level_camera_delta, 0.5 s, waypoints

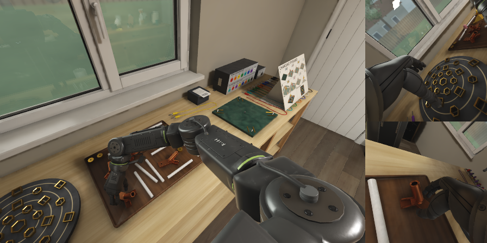R -231 616 289, 0 100 0, -23 0 -97, 38, tips 13 14 104, 20 65 106, 5 64 105, -8 34 56, -18 32 50. L -514 469 79, -8 94 33, 24 34 -91, 81, tips 13 10 103, 18 -89 104, 3 -90 105, -11 -90 102, -24 -88 86. Base. Head -40 40. Camera 642, 0 64 77, 100 0 0

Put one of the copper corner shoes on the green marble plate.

R501510500499501500474t500508501i500489500m500491501r500500500l499500501 L500500500499500500500 B500500500
